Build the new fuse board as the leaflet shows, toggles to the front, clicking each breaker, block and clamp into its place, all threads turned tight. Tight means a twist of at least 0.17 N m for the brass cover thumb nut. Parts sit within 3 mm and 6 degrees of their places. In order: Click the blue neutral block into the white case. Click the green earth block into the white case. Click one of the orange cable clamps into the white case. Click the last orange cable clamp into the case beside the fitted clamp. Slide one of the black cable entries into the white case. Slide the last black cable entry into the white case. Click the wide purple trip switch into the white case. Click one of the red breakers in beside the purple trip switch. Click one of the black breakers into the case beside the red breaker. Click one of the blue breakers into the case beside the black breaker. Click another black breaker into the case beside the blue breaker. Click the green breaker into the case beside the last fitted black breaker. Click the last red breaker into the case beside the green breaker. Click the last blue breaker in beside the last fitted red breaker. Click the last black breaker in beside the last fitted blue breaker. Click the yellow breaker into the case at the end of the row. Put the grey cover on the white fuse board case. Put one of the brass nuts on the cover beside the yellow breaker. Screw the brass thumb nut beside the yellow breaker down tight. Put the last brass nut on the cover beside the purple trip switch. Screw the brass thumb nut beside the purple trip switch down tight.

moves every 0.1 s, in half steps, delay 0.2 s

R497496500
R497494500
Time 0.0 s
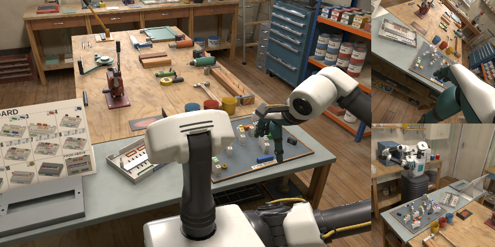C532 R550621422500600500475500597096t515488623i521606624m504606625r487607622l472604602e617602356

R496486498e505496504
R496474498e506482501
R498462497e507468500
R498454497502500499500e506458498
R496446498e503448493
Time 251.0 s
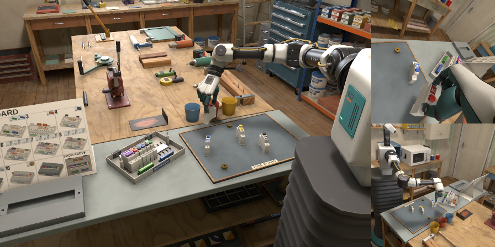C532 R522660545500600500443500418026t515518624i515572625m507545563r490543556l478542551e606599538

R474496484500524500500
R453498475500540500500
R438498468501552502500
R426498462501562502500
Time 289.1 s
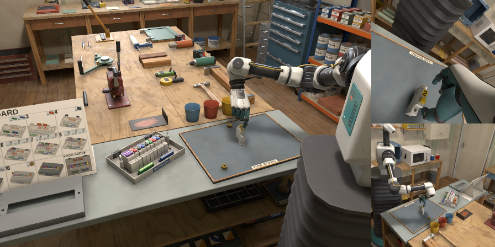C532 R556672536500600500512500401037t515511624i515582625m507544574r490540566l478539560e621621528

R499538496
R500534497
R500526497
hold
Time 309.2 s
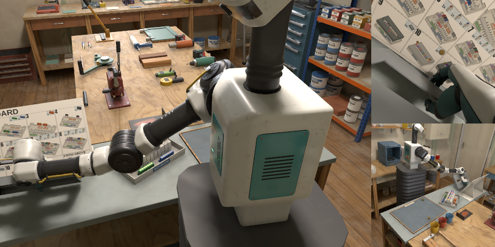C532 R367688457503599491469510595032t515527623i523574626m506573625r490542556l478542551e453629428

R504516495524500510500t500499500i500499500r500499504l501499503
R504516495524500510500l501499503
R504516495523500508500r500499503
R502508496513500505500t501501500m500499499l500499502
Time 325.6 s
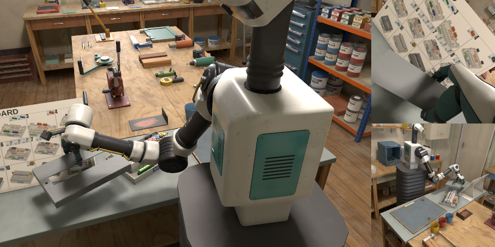C532 R398668471503600496433505574066t514507625i523588626m506588625r490543556l478542551e485651451

R523494508499492498500
R507494500499496498500
R500494497
hold
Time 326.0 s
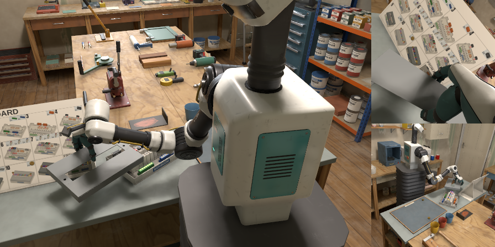C532 R406667475503600497426504567066t515507625i524588626m506588625r490543556l478542551e497650465

hold
R502496499
hold
R499498498
hold
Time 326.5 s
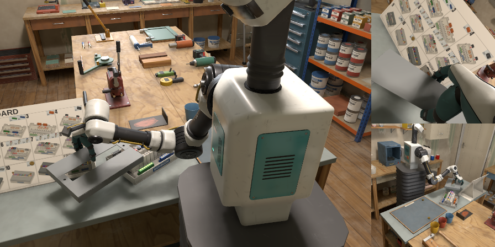C532 R406667475503600497425504566066t515507625i524588626m506588625r490543556l478542551e497649466

hold
hold
B499500499
B494499489
B485497471
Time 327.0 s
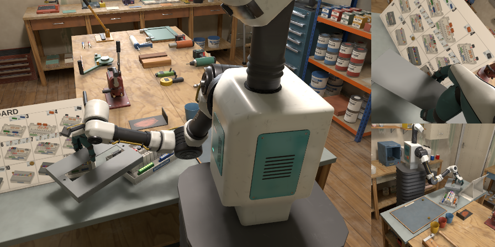C532 R405668475503600497425504567066t515507625i524588626m506588625r490543556l478542551e497650465

B477496456
R514492502 B473496450
B474496453
B482497467
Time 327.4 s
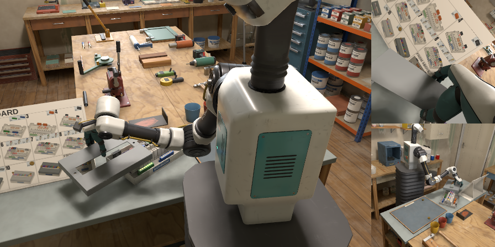C532 R417668485503600496431505572066t515507625i524588626m506588625r490543556l478542551e509649470

hold
hold
hold
hold
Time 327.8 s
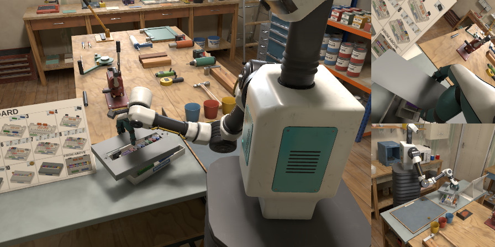C532 R439667499501600496438504579066t515507625i524588626m507588625r490543556l478542551e525650473

hold
hold
hold
hold
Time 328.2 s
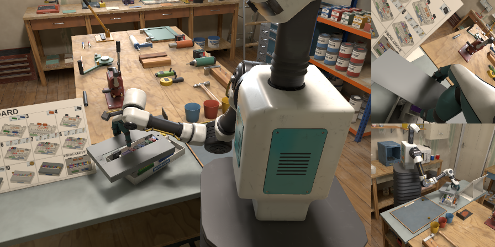C532 R435668498502600496438505578066t515507625i524588626m507588625r490543556l478542551e525650473

hold
R502496513500498500500
R511496534500494500500
R521494561500490500500
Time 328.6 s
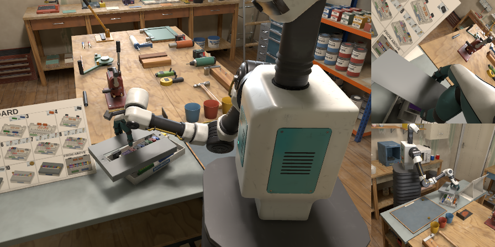C532 R436668498502600496438504578066t515507625i524588626m507588625r490543556l478542551e525650473

R526494572500488500500
R527496576502486503500
R526500568506488505500
R518508543513492511500
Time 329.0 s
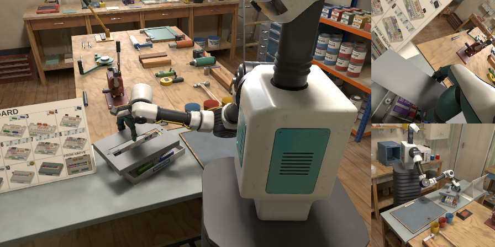C532 R439668509502600497434504575066t515507625i524588626m507588625r490543556l478542551e533640488

R511516519517494517500
R504514502512496514500
hold
hold
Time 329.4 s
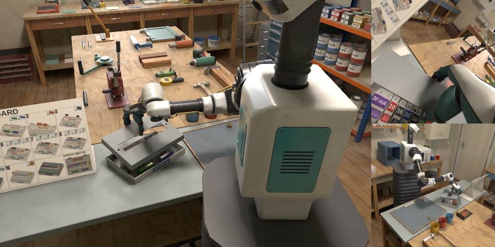C532 R443670519495600505429493570066t515507625i524588626m507588625r490543556l478542551e545628499

R502496499500502500500
hold
R500496497
hold
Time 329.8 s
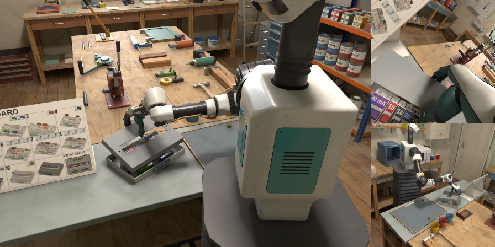C532 R443671519492599507429489570066t515507625i524588626m507588625r490543556l478542551e546628499

hold
R499508498
R500522500499500498500
R500528500
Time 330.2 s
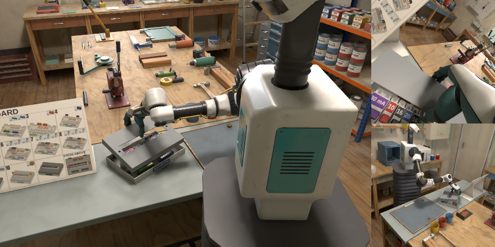C532 R443671519491599507429489570066t515507625i524588626m507588625r490543556l478542551e546629499

R500522500
R499510498
hold
R500496497
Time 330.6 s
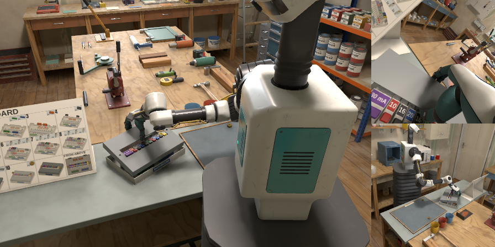C532 R443677520492599507429489570066t515507625i524588626m507588625r490543556l478542551e546633495

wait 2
R500496497t501517499i499491500m500491499
Rt500501500i500499500m500499500
Rt500498500i500502500m500502500
Rt500497500i500504500m500504500
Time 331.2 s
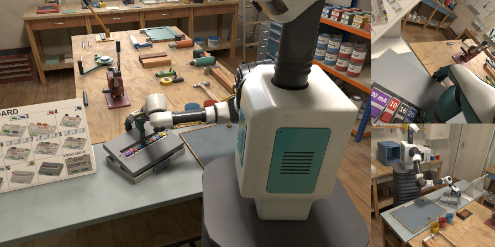C532 R443678520492599507429489570066t515507625i524588626m507588625r490543556l478542551e546634494

hold
R499498498500500500500t500497500i500501500r500499502l500499502
R497500500498500497500t500499500r500498506l500499503
R497504502492500489500r500499505l501497504
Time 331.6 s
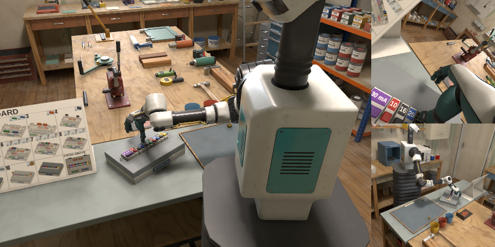C532 R443677520492599507429489570073t515503625i524591626m507591625r490543556l478542551e546634495

R497504500490500485500r500499503l501499505
R499502498490500490500r500500502
R502500496494500495500r500500502l500501503
R504498495497500495500r500500502l500500502
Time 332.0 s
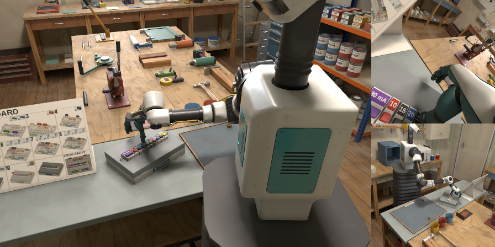C532 R443678520497600503429496570075t515502625i524591626m507592625r490541561l479539556e543634494

R504498495497500495500r500500502
R503498493r500500502
R503498493497500495500l501500501
R504500495495500493500
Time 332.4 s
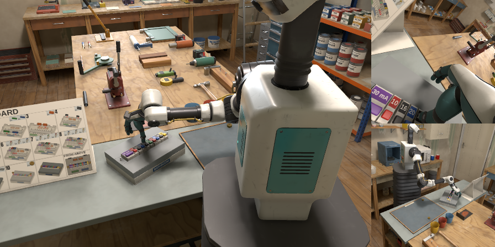C532 R444679519501600499429502570075t515502625i524591626m507592625r490541564l478539559e542634495

R503502498493500493500r500499501
R500502497491500491500
R499502498490500490500
R497502500490500490500
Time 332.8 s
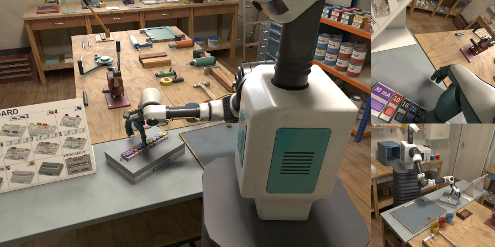C532 R445679519505600496429507570075t515502625i524591626m507592625r490541565l479539560e541634495

R497500500493500493500
hold
R499498498
hold
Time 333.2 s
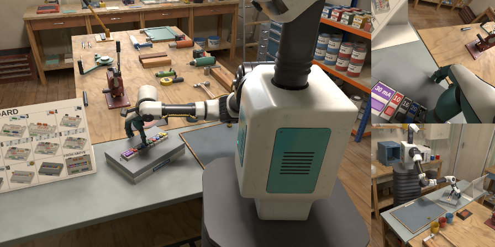C532 R444680519511599489430515569075t515502625i524591626m507592625r490540566l479539560e537634494

hold
R495488503t500505500i500495500m500494500
R490478507t500511500i500489500m500488500
R492460506501500502500t500511500i500489500m500488500
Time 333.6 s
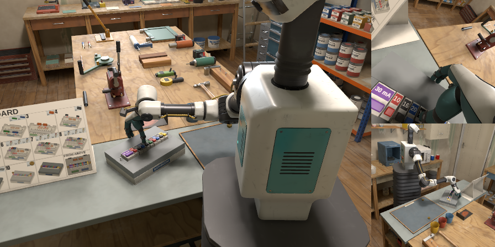C532 R444680519511599489430516569075t515502625i524591626m507592625r490540566l479539560e537634494

R497448502t500510500i500489500m500488500
R500446500504500502500t500510500i500490500m500493500
R500458497t500509500i500495500m500495500
R500474497t500501499i500498499
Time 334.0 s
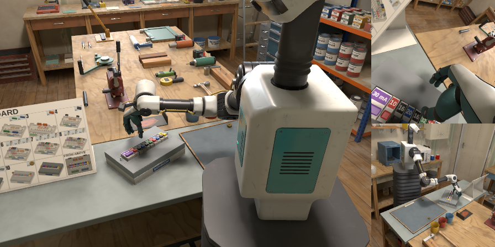C532 R443674520511599489429515569050t515514625i524579626m507578625r490540566l479539560e536631497

Rt501514497i499491498m499490498r500500498l500500498
R500496497t500505499i500497499m500497499r501500500l500500499
Rt501517497i499492499m500493498r500500498l500500498
Rt499495501i501503501m500503501r500500501l500500501
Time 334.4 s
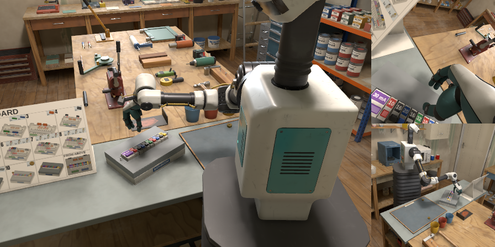C532 R443669520510599490430514570033t516523624i523571625m506571625r490540565l479539559e536627500

Ri501504501 B499500496
Rt499490502 B496501487
B493503473
B489505459
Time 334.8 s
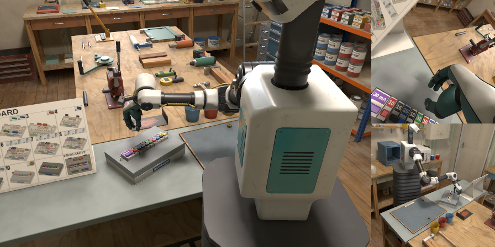C532 R443669520510599490430514570028t515527624i524569625m506569625r490540565l479539559e537627500

B486507447
B484509437
B483509431
B482509428
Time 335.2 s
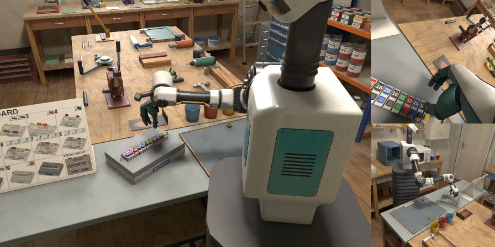C532 R464669529509599489438514577034t515522624i524571625m506571625r490540566l479539560e555627498

B481509428
B482509430
B484508436
B486507445
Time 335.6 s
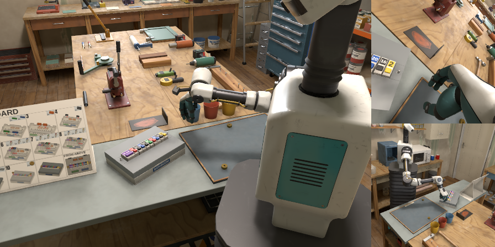C532 R503669537506599488456514589034t515522624i524571625m506571625r490540566l479539560e585627488

B489506456
B492504470
B496502484
hold
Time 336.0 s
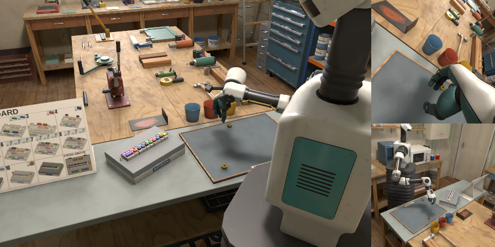C532 R536668538504599487472514595034t515522624i524571625m506571625r490540566l479539560e607627476

hold
hold
hold
hold
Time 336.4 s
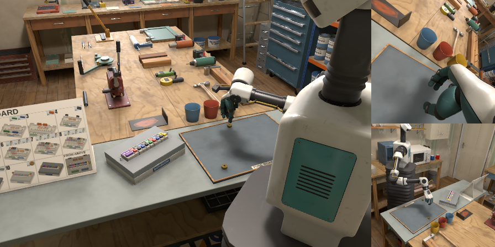C532 R540669538504599487475514596034t515522624i524571625m506571625r490540566l479539560e611627473

hold
hold
hold
hold
